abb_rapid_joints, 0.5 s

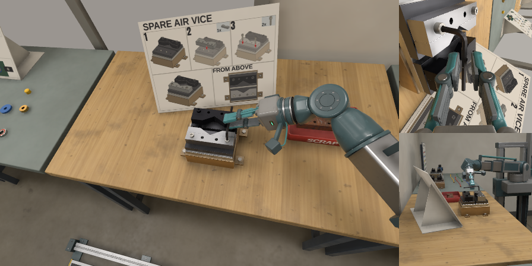R joints 51 96 103 103 54 -60 25, 667 -515 144, 89 1 -46, 46 1 89, 15. Torso joints 549. Base. Camera 610 -182 638, 23 -48 -84, -96 -24 -12
MoveAbsJ [51.3,95.9,103.5,103.5,53.8,-60.1,25.3], vmax, fine, tool0;
g_MoveTo 15.0;
Set_torso [548.8];
Set_base [0.0,0.0,0.0];

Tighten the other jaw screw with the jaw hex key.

MoveAbsJ [51.9,95.9,112.5,112.5,53.3,-61.7,25.6], vmax, fine, tool0;
Set_base [-0.2,0.0,0.0];
